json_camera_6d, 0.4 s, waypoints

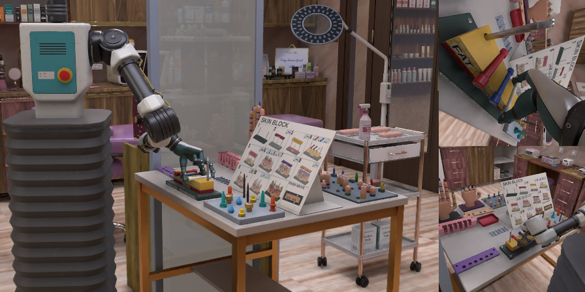R -80 114 2190, 29 88 -37, 85 -6 52, 89, tips 15 -5 125, 24 93 128, 6 106 125, -10 43 56, -22 42 51. Base. Camera 588, 0 -98 -19
{"arm": {"position": [-0.080, 0.114, 2.190], "rotation": [-0.436, 0.468, 0.769, 0.851, -0.063, 0.521], "gripper": 0.089, "thumb": [0.015, -0.005, 0.125], "index": [0.024, 0.093, 0.128], "middle": [0.006, 0.106, 0.125], "ring": [-0.010, 0.043, 0.056], "little": [-0.022, 0.042, 0.051]}, "base": [0.000, 0.000, 0.000]}

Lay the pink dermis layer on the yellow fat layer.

{"arm": {"position": [-0.080, 0.093, 2.187], "rotation": [-0.436, 0.468, 0.769, 0.851, -0.063, 0.521], "gripper": 0.091, "thumb": [0.015, -0.002, 0.125], "index": [0.024, 0.098, 0.126], "middle": [0.007, 0.099, 0.125], "ring": [-0.010, 0.041, 0.066], "little": [-0.021, 0.039, 0.060]}, "base": [0.000, 0.000, 0.000]}
